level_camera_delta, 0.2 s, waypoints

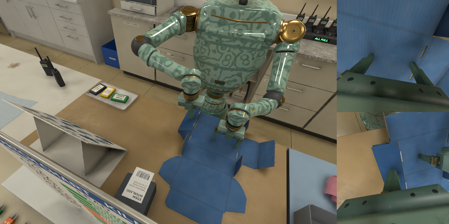R 134 608 567, 13 99 -4, 90 -14 -41, 0. L 305 702 487, 0 100 0, 91 0 -41, 100. Base. Camera 717, 3 72 70, 100 -4 0

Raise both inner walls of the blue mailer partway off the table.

R525503486496500493500 L500509501501500501499
